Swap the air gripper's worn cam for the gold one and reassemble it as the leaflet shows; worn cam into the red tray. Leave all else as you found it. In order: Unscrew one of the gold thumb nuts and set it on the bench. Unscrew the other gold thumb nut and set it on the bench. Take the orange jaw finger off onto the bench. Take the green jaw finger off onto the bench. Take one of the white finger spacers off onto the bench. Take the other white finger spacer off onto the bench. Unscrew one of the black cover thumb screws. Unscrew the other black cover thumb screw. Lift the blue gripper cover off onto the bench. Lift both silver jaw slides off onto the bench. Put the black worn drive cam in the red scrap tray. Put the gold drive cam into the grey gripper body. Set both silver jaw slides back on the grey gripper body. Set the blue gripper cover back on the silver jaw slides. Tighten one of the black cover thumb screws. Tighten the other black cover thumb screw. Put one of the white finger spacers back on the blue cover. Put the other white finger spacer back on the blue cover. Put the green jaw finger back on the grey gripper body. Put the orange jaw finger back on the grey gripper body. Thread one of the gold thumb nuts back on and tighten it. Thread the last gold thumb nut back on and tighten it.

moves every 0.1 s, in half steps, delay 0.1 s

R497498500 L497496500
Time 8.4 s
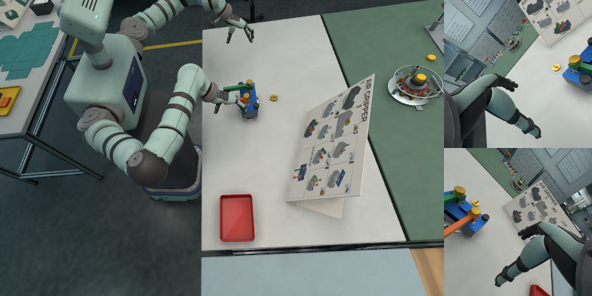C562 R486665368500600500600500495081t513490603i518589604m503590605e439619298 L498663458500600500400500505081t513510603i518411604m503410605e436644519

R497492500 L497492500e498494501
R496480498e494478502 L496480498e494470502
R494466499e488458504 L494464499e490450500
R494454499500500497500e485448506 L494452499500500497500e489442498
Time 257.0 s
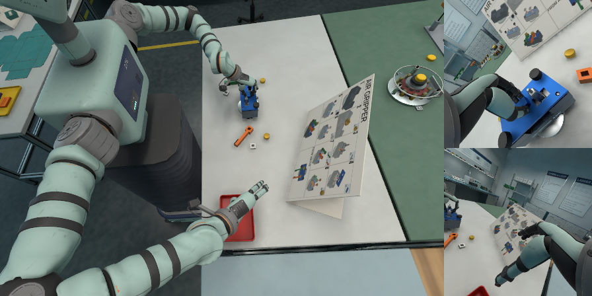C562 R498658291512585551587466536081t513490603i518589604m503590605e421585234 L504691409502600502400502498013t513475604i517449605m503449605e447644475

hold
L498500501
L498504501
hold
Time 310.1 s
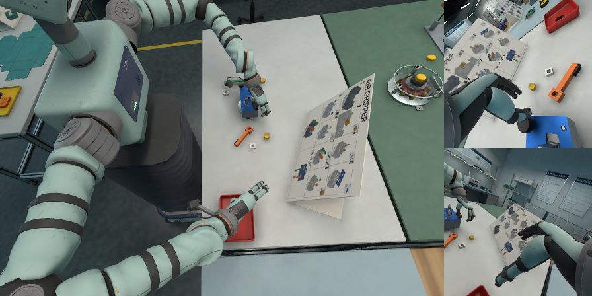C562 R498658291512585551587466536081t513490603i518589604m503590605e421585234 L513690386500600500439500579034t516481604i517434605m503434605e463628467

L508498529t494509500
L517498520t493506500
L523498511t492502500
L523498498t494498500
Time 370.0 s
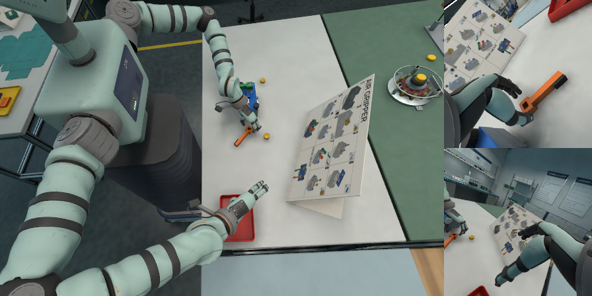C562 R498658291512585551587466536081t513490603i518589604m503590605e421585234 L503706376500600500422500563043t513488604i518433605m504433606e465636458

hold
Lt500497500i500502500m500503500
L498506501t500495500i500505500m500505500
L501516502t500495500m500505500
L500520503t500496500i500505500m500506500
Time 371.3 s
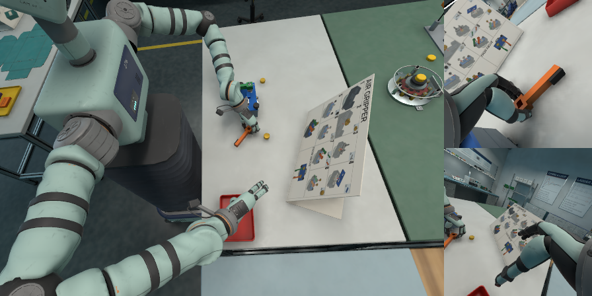C562 R498658291512585551587466536081t513490603i518589604m503590605e421585234 L503711376500600500422500563024t513483605i518446606m504445605e464639457

Lt501481495i500509497m500507498
hold
L497494502i499510496m500508497
L497478502
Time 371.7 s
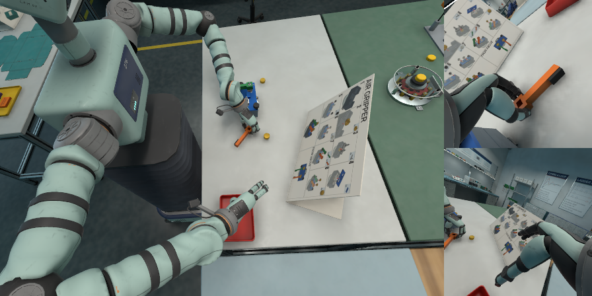C562 R498658291512585551587466536081t513490603i518589604m503590605e421585234 L503711376500600500422500563021t513480604i518446605m503446606e464639457

L498460501502502499500i499510497
L500440503500504500500
L499426508498506501500
L496420522498522501500e509424530
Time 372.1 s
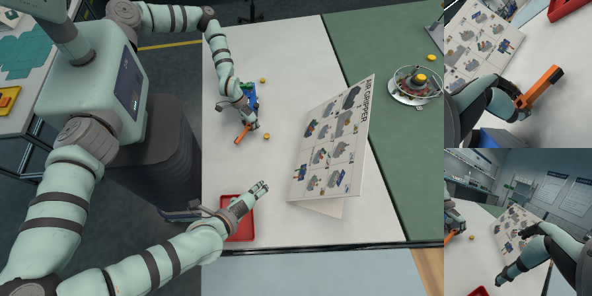C562 R498658291512585551587466536081t513490603i518589604m503590605e421585234 L503703376500600500423500564021t513480604i517446605m503447605e465634459

L493424539500540500500e503402542
L493436552500552503500
L493448559499558506500
L498450563500558503500e482428530
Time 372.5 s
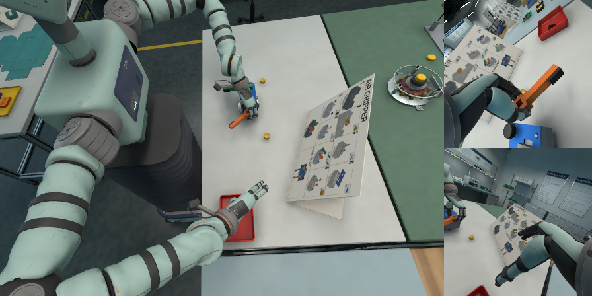C562 R498658291512585551587466536081t513490603i518589604m503590605e421585234 L502688384499600500443499582021t513480604i517446605m503447605e466615467

L497452566498562501500e467488540
L495460562498564504500
L494486543498546504500
L496512522497524502500
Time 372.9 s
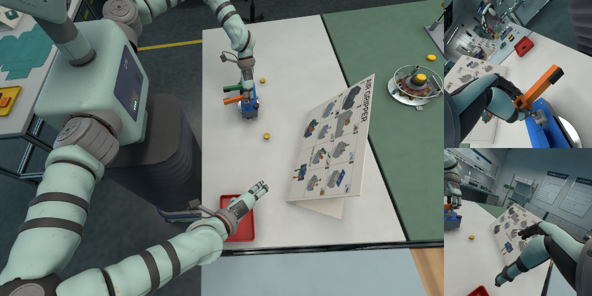C562 R497658291512585551587466536081t513490603i518589604m503590605e421585234 L501678397498600501486499599021t513480604i517446605m503447605e460608474

L500512510
L498502504
hold
hold
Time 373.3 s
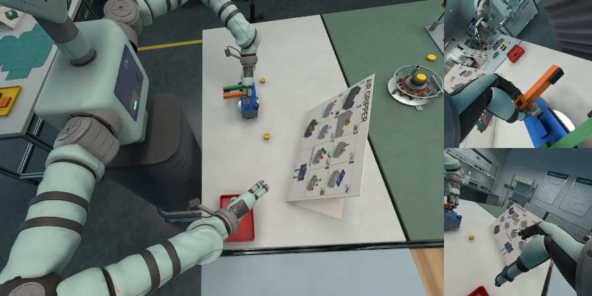C562 R498658291512585551587466536081t513490603i518589604m503590605e421585234 L501680400497600499497500600021t513480604i517446605m503447605e459611475

L497500500502502499500
L499502498499506498500
L499508498499506498500
L497514500499504498500t500483496m501508497
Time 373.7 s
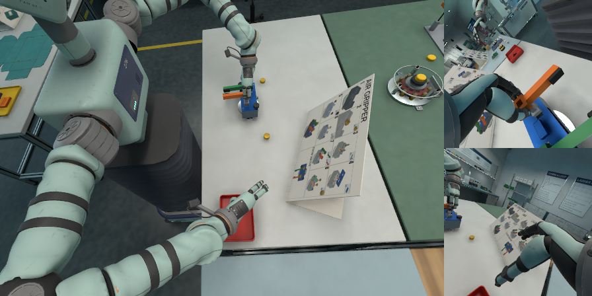C562 R497658291512585551587466536081t513490603i518589604m503590605e421585234 L501680400497600499499500600021t513480604i517446605m503447605e460612475

L497516500
L497516500
hold
L497500502
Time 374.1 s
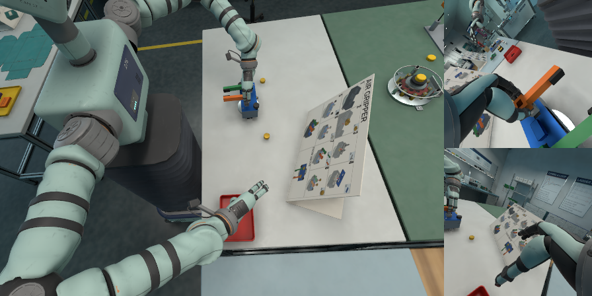C562 R498658291512585551587466536081t513490603i518589604m503590605e421585234 L501684399498600499501501600021t513480605i517446605m503447605e460615474

hold
hold
L498506501
L498516501
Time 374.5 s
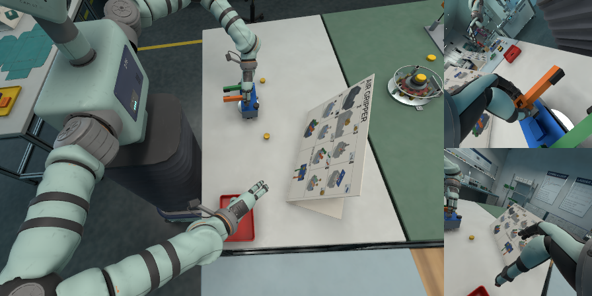C562 R498658291512585551587466536081t513490603i518589604m503590605e421585234 L501685400498600499501501600021t513480605i517446605m503447605e460615474

L498516501
L498512501
hold
hold
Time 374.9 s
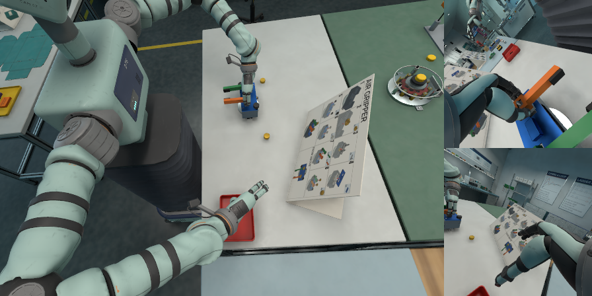C562 R498658291512585551587466536081t513490603i518589604m503590605e421585234 L501689399498600499500501600021t513480605i517446605m503447605e460618474

hold
Lt500487497i500507498m500506498
Lt500496499i500502499m500502499
Lt500501500i500499500m500499500
Lt500501500i500499500m500499500
Lt500502500i500498500m500498500
Lt500502500i500498500m500498500
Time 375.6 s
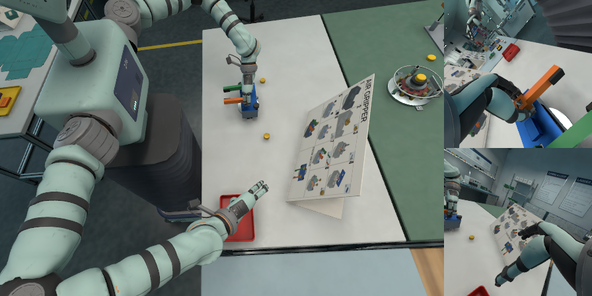C562 R498658291512585551587466536081t513490603i518589604m503590605e421585234 L501689399498600499500501600025t513482605i517445605m503445606e460618473

Lt500505500i500494500m500493500
Lt500507500i500490500m500490500
Lt500504500
hold
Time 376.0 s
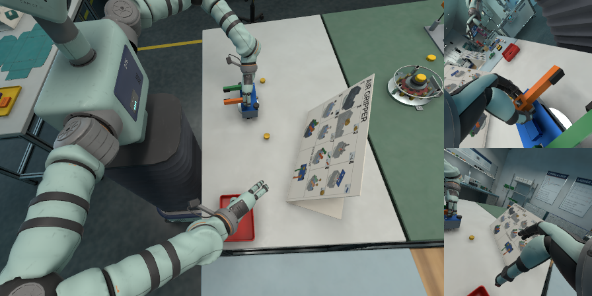C562 R498658291512585551587466536081t513490603i518589604m503590605e421585234 L501689400498600499500501600038t513487605i517437605m503437606e460618473

hold
hold
L498494501
L498478501
L497456502
